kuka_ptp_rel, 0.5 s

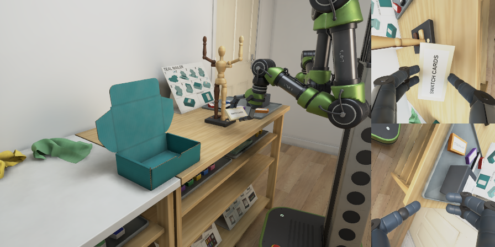R joints 79 -14 133 -2 -113 -99, 213 -468 99, 59 14 -79, 73 32 61, 42, tips 0 -30 129, 12 29 131, -12 29 130. L joints -22 -21 137 -4 -111 -6, 391 104 106, 66 -26 -71, -62 35 -70, 53, tips 0 36 145, 12 -33 147, -12 -33 146. Torso joints 638. Base. Camera 126 1216 436, 41 -85 -32, -90 -43 -1

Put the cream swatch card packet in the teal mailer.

R: GRIP(41.5)
L: PTP_REL {A1 17.18, A2 3.51, A3 0.65, A4 -7.33, A5 0.37, A6 -38.24}
L: GRIP(37.9)
